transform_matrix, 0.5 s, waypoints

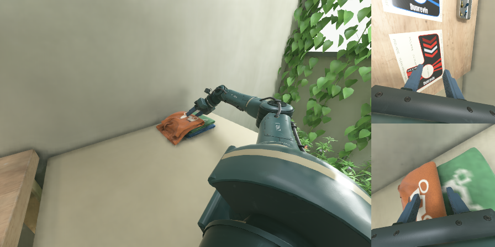R 455 -702 73, 71 14 -69, -26 -86 -44, 58. L 445 250 192, 60 -17 -78, 61 -54 58, 44. Base. Head -56 28. Camera 80 -76 407, 49 -73 -47, -83 -56 0
right matrix: 0.649 -0.265 0.714 0.455 -0.498 -0.856 0.136 -0.702 0.575 -0.444 -0.687 0.073; gripper: 0.058
left matrix: 0.520 0.611 0.597 0.445 0.826 -0.537 -0.171 0.250 0.216 0.582 -0.784 0.192; gripper: 0.044
base: 0.000 0.000 0.000
head: -0.979 0.489

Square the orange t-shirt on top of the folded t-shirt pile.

right matrix: 0.649 -0.265 0.713 0.456 -0.499 -0.856 0.136 -0.702 0.575 -0.444 -0.688 0.068
head: -0.978 0.489
